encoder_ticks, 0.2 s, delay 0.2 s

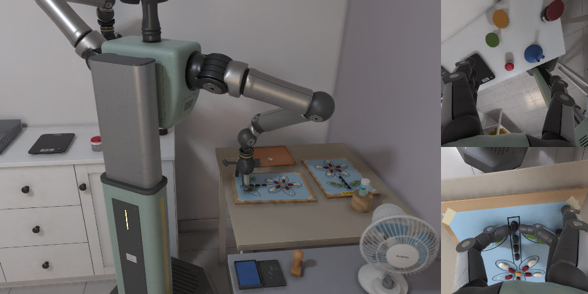R joints 46 75 -97 134 -51 -43 104, 242 -287 16, 8 4 -100, 87 49 8, 13, tips 0 -17 129, 23 84 143, 0 14 131, -23 84 142. L joints 13 135 -5 126 -70 41 -144, 341 443 427, 0 0 -100, 0 -100 0, 126, tips 0 76 145, 23 -74 147, 0 -74 147, -23 -74 147. Torso joints 775. Base. Camera -990 -733 839, 82 37 -44, 42 -91 1
2569,2898,946,3578,1469,1559,3235,13,0,-17,129,23,84,143,0,14,131,-23,84,142,2197,3579,1992,3477,1253,2513,407,126,0,76,145,23,-74,147,0,-74,147,-23,-74,147,775,0,0,2048

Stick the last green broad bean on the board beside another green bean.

2622,2876,982,3585,1351,1607,3328,17,0,-17,129,23,92,138,0,16,131,-23,93,136,2197,3579,1993,3477,1253,2513,407,126,0,76,145,23,-74,147,0,-74,147,-23,-74,147,775,0,0,2048
